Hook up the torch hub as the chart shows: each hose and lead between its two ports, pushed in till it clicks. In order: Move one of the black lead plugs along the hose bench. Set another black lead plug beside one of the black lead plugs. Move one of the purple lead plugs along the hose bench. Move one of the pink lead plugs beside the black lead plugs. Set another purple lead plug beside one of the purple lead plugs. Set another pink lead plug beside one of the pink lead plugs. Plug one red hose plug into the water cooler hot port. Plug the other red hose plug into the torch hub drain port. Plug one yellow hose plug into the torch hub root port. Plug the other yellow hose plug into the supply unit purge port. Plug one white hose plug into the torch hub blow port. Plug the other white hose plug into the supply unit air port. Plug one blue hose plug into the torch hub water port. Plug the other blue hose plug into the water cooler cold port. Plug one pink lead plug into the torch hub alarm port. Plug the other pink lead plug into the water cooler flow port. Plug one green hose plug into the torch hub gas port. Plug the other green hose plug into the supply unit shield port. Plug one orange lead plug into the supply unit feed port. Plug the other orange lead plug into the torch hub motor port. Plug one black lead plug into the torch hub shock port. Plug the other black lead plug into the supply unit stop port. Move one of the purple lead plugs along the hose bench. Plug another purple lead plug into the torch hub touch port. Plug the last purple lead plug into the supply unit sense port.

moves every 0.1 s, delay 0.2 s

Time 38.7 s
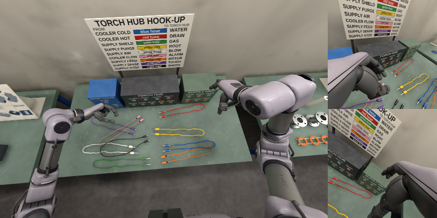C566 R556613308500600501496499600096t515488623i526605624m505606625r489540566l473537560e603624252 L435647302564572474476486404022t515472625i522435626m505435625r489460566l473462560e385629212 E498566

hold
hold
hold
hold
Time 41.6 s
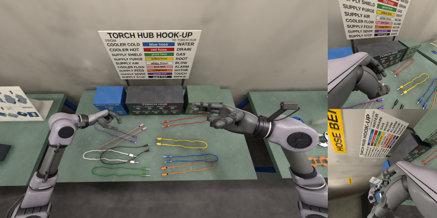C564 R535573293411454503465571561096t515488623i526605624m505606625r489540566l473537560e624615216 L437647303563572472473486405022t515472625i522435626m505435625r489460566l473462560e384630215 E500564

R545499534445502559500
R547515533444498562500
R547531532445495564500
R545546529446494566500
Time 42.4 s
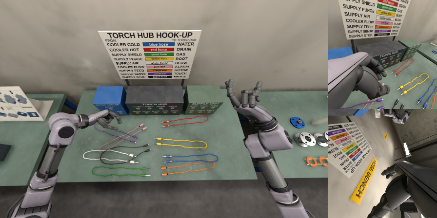C564 R574596322505484599412452497096t515488623i526605624m505606625r489540566l473537560e608632198 L437647303563572472473486405022t515472625i522435626m505435625r489460566l473462560e384630215 E500564

R505573504456493562500
R499551511460494547500
R494531517464493532500
R490519516467492522500
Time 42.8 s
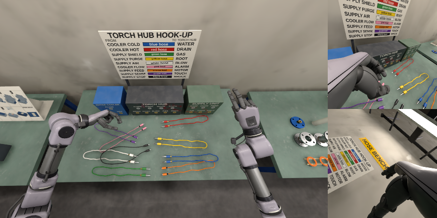C564 R577625324485538591471410533096t515488623i526605624m505606625r489540566l473537560e600637193 L437647303563572472473486405022t515472625i522435626m505435625r489460566l473462560e384630215 E500564

R487514509469492517500
R486511502470491515500
R484508497470491513500
R485506492472491511500
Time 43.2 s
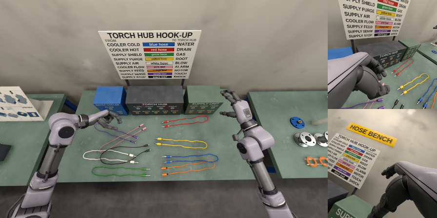C564 R572635328458566562492429570096t515488623i526605624m505606625r489540566l473537560e606634203 L437647303563572472473486405022t515472625i522435626m505435625r489460566l473462560e384630215 E500564

R485504487473491509500
R486502484474491508500
R488500482476492506500
R489498481478492504500
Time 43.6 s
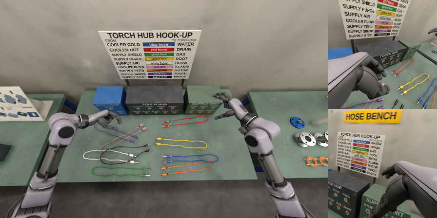C564 R564638321439576522490465593096t515488623i526605624m505606625r489540566l473537560e611630210 L437647303563572472473486405022t515472625i522435626m505435625r489460566l473462560e384630215 E500564

R492497481480493502500
R493497481482493502500
R495497482484494501500
R496496484486495500500
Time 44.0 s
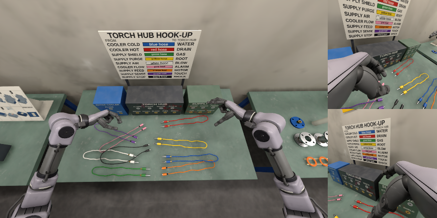C564 R559637312435576492481493598096t515488623i526605624m505606625r489540566l473537560e615626215 L437647303563572472473486405022t515472625i522435626m505435625r489460566l473462560e384630215 E500564

R498496486489495500500
R499497489491496500500
R500497492493497500500
R499498494496498500500
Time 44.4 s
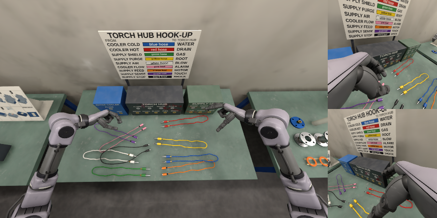C564 R558635306436573477475509596096t515488623i526605624m505606625r489540566l473537560e618623218 L437647303563572472473486405022t515472625i522435626m505435625r489460566l473462560e384630215 E500564

R499499497498499500500
R500500499
hold
hold
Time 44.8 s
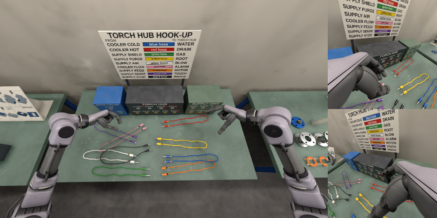C564 R558635303436572471473514595096t515488623i526605624m505606625r489540566l473537560e618622218 L437647303563572472473486405022t515472625i522435626m505435625r489460566l473462560e384630215 E500564

R500507500t500501500i500499500m500499500
R500515500t500504501i500496501m500495500
R500522499t500507501i499493501m500492500
R500526499500500499500t500509501i499491501m500490500
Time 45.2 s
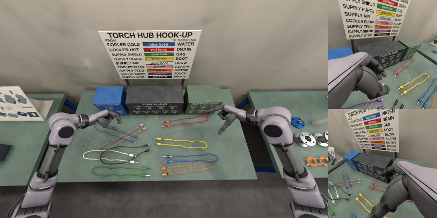C564 R558637304437572471473514595096t515489623i526604625m505606625r489540566l473537560e617624218 L437647303563572472473486405022t515472625i522435626m505435625r489460566l473462560e384630215 E500564

R500523500t500511500i499490500m500490500
R499516500t500511500i499490500m500489500
R500508500t500511500i499490500m500489500
Rt500511500i499490500m500489500
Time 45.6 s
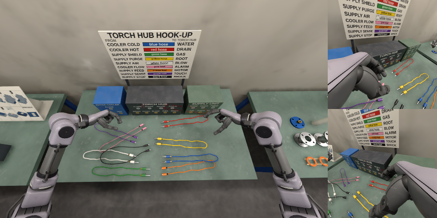C564 R558647303437572471473514595074t515502624i525591626m505592625r489540566l473537560e611630216 L437647303563572472473486405022t515472625i522435626m505435625r489460566l473462560e384630215 E500564

Rt500511500i499489500m500489500
Rt500511500i499490500m500489500
Rt500510500i499489500m500489500
Rt500510500i499489500m500489500
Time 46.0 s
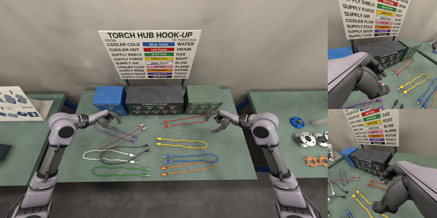C564 R558647303437572471473514595051t515514624i523580626m505580625r489540566l473537560e611630215 L437647303563572472473486405022t515472625i522435626m505435625r489460566l473462560e384630215 E500564

Rt500509500i499494500m500495500
Rt500503500i499494500m500495500
Rt500503500m500497500
Ri500497499m500498499
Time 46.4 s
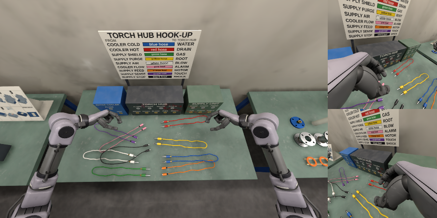C564 R558647303437572471473514595028t515525624i522568626m505568625r489540566l473537560e611630215 L437647303563572472473486405022t515472625i522435626m505435625r489460566l473462560e384630215 E500564

Rt501512497i499493498m500494498r500501498l500501498 L495504501
Rt500502500i500501500m500499500r500500499l500500499 L488511502
Rt500506499i500498500m500497500r500500499 L480518503501494502500
Rt499496501i500504501m500502501r500500501l500500501 L476522503502486505500
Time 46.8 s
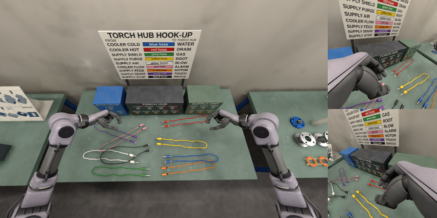C564 R558647303437572471473514595017t516531623i522562625m505564624r489540565l473538559e611630215 L435649303563572471473486405022t515472625i522435626m505435625r489460566l473462560e383629215 E500564

Ri500502500 L475523502502481507500
L476522502502478509500
L478521503502476510500
Rm500501500 L480520502501475510500
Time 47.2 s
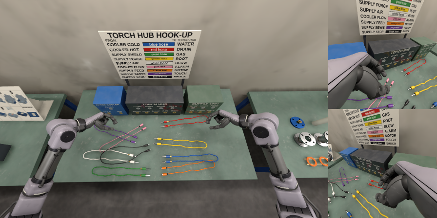C564 R558647303437572471473514595021t515529624i522565625m505565625r489540566l473538559e611630215 L425658305562577486494487401022t515472625i522435626m505435625r489460566l473462560e381627206 E500564

L482518501500475510500
L483517502500476510500
L483517502499475510500
L483517503498475510500
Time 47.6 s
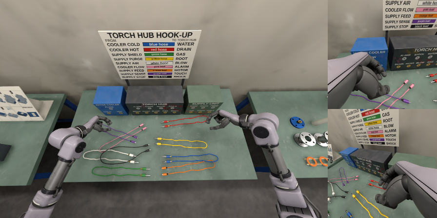C564 R558647303437572471473514595022t515529624i522566625m505566625r489540566l473538560e611630215 L415667307549587509535490407022t515472625i522435626m505435625r489460566l473462560e392636198 E500564

L484517503497475510500
L484517504496475510500
L484518504495476509500
L483518504494475509500
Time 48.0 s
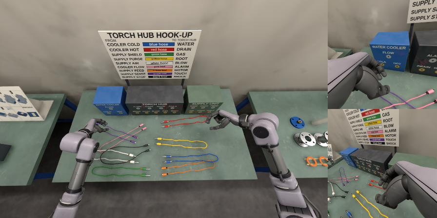C564 R558647303437572471473514595022t515529624i522566625m505566625r489540566l473538560e611630215 L408674309534592519563493422022t515472625i522435626m505435625r489460566l473462560e411646200 E500564

L483517504494476509500
L483518505493476508500
L482519506493476507500
L480519507492477507500
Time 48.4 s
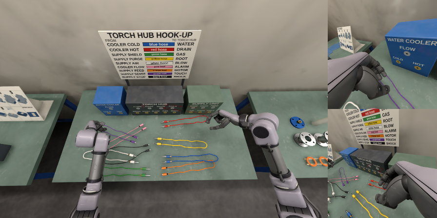C564 R558647303437572471473514595022t515529624i522566625m505566625r489540566l473538560e611630215 L399683310514597519588496453022t515472625i522435626m505435625r489460566l473462560e425651209 E500564

L479520506492479506500
L479519506493482505500
L482517505495485503500
L487512504497490502500
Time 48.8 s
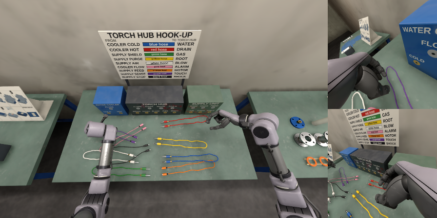C564 R558647303437572471473514595022t515529624i522566625m505566625r489540566l473538560e611630215 L391690312503599512598500479022t515472625i522435626m505435625r489460566l473462560e428650222 E500564

L492508502498495501500
hold
hold
hold
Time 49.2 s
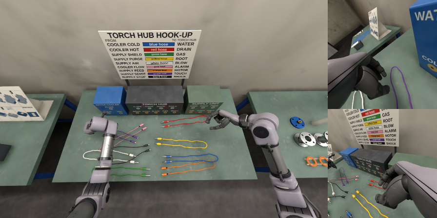C564 R558647303437572471473514595022t515529624i522566625m505566625r489540566l473538560e611630215 L386695313499600507600501491022t515472625i522435626m505435625r489460566l473462560e427649227 E500564

B498500498
B495502492
B489506483
B484509474
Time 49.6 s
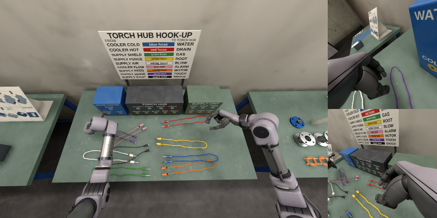C564 R558647303437572471473514595022t515529624i522566625m505566625r489540566l473538560e611630215 L386695314499600507600501491022t515472625i522435626m505435625r489460566l473462560e427649227 E500564

B478512466
B473515459
B468518450
B465521444
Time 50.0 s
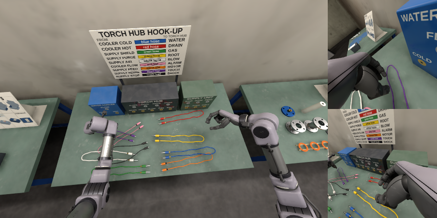C564 R558647303437572471473514595022t515529624i522566625m505566625r489540566l473538560e611630219 L386695314499600507600502491022t515472625i522435626m505435625r489460566l473462560e428649227 E500564

B461524437
B458525433
B455527428
B452529423
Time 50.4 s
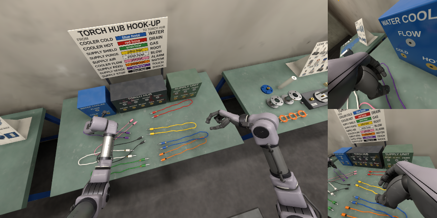C564 R558647303437572472473514595022t515529624i522566625m505566625r489540566l473538560e612630221 L386695314499600507600502491022t515472625i522435626m505435625r489460566l473462560e428649228 E500564

B450531419
B449531417
B448532415
B447533414
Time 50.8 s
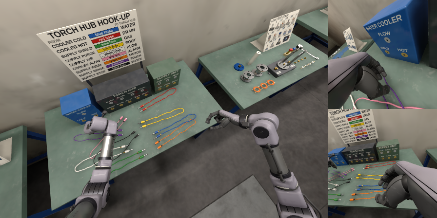C564 R558647303437572472473514595022t515529624i522566625m505566625r489540566l473538560e611630215 L386695314499600507600502491022t515472625i522435626m505435625r489460566l473462560e427649227 E500564

B448533416
B448532416
B449531418
B450530420
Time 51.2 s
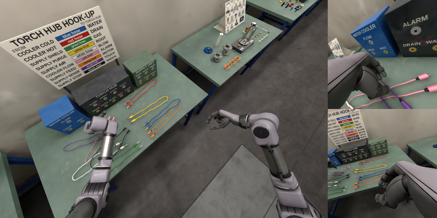C564 R558647303437572472473514595022t515529624i522566625m505566625r489540566l473538560e612630222 L386695314499600507600502491022t515472625i522435626m505435625r489460566l473462560e428649228 E500564

B454528425
B456527428
B459525433
B463522442
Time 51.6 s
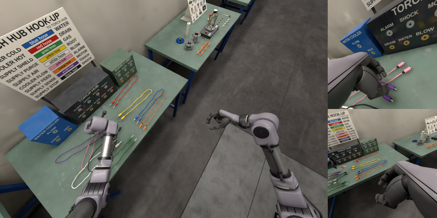C564 R558647303437572472473514595022t515529624i522566625m505566625r489540566l473538560e612630220 L386695313499600507600502491022t515472625i522435626m505435625r489460566l473462560e428649228 E500564

B466519447
B471516455
B476514461
B481511469
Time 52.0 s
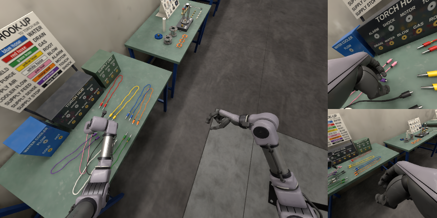C564 R558647303437572472473514595022t515529624i522566625m505566625r489540566l473538560e611630215 L386695313499600507600502491022t515472625i522435626m505435625r489460566l473462560e427649227 E500564

B486508477
B491504487
hold
hold
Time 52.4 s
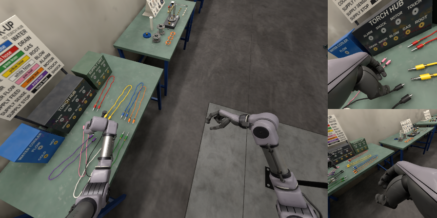C564 R558647303437572471473514595022t515529624i522566625m505566625r489540566l473538560e611630215 L386695313499600507600502491022t515472625i522435626m505435625r489460566l473462560e427649227 E500564

hold
hold
hold
hold
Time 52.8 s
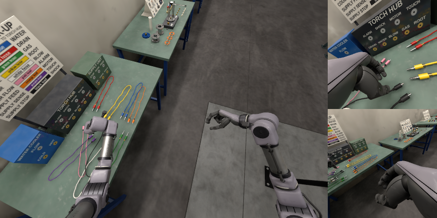C564 R558647303437572471473514595022t515529624i522566625m505566625r489540566l473538560e611630215 L386695314499600507600501491022t515472625i522435626m505435625r489460566l473462560e427649227 E500564

hold
E509500
E533499
E566498
E599497
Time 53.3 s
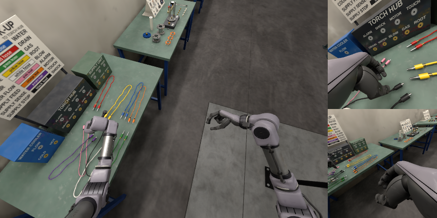C564 R563647299435572476480514597022t515529624i522566625m505566625r489540566l473538560e609630208 L391695321500600507599501484022t515472625i522435626m505435625r489460566l473462560e427649232 E504564

E625496
E640495
E640495
E625496
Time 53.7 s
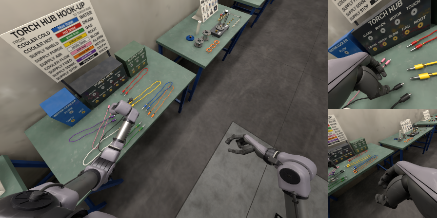C563 R584648258432572511530514594022t515529624i522566625m505566625r489540566l473538560e579630156 L446695363503600507578501437022t515472625i522435626m505435625r489460566l473462560e433649267 E534563

E598497
E561498
hold
hold
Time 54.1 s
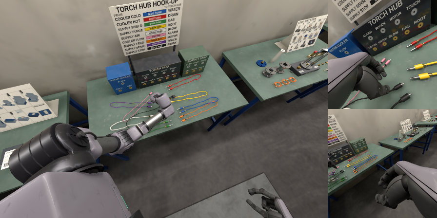C562 R586648224441572536564514576022t515529624i522566625m505566625r489540566l473538560e543630131 L497695372506600505549501413022t515472625i522435626m505435625r489460566l473462560e449649289 E556562

hold
hold
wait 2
L500492500
L500485500
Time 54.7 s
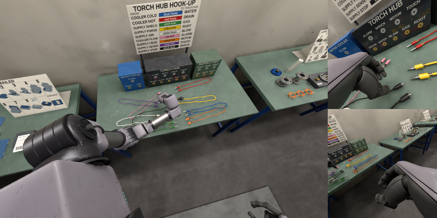C562 R585648220442572538567514573022t515529624i522566625m505566625r489540566l473538560e539630129 L503695372506600505545501411022t515472625i522435626m505435625r489460566l473462560e451649291 E558562

L500492502
L500507503
L500524502
L500533501
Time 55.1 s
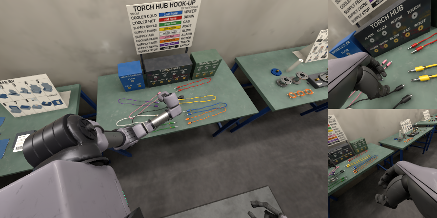C562 R585648220442572538567514573022t515529624i522566625m505566625r489540566l473538560e539630129 L503692373506600505545501411022t515472625i522435626m505435625r489460566l473462560e451649292 E558562

L500530500
L500519500
L500509500
L500503500
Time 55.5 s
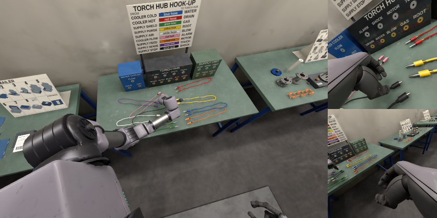C562 R585648220442572538567514573022t515529624i522566625m505566625r489540566l473538560e539630129 L503704373506600504545501411022t515472625i522435626m505435625r489460566l473462560e453649291 E558562

hold
L500500500
L500501500
L502506500500501500500
L505512501500503500500
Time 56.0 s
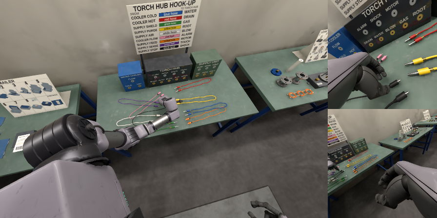C562 R585648220442572538567514573022t515529624i522566625m505566625r489540566l473538560e539630129 L502705373506600505545501411022t515472625i522435626m505435625r489460566l473462560e453649291 E558562

L507516501500503500500
L506517501500503500500
L503514500
L501509500
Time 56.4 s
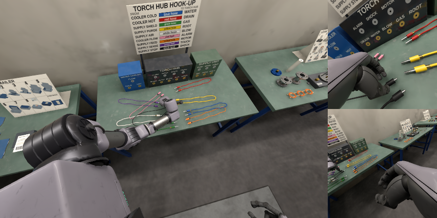C562 R585648220442572538567514573022t515529624i522566625m505566625r489540566l473538560e539630129 L505711374506600504542501409022t515472625i522435626m505435625r489460566l473462560e456649291 E558562

L500505500
hold
hold
Lt501497500i500503500m500501501
